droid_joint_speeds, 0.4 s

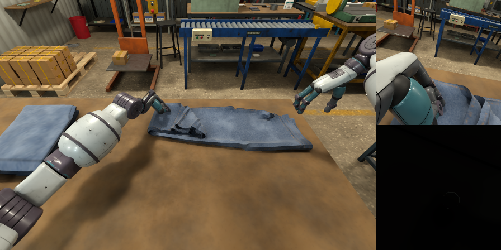R joints 85 44 -25 56 85 -108 -86, 791 -503 150, -1 0 -100, -1 100 0, 90, tips 21 3 153, 30 113 155, 6 113 155. L joints 70 31 -43 83 40 -45 67, 926 100 34, 20 -65 -73, -96 -30 0, 0, tips 30 -54 100, 26 -59 153, 9 -54 93. Torso joints 432. Base. Head 0 43. Camera 221 0 591, 73 0 -68, 0 -100 0

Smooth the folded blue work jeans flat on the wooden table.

[0.00, 0.00, 0.00, -0.01, 0.00, 0.00, 0.00, 0.25, 0.000, 0.000, 0.000, 0.000, 0.000, 0.000, 0.000, 0.000, 0.000, -0.15, 0.13, 0.07, 0.32, -0.08, -0.10, 0.14, 1.00, 0.000, 0.000, 0.000, 0.000, 0.000, 0.000, 0.000, 0.000, 0.000, 0.000, 0.000, 0.000, 0.000, 0.00, 0.00]
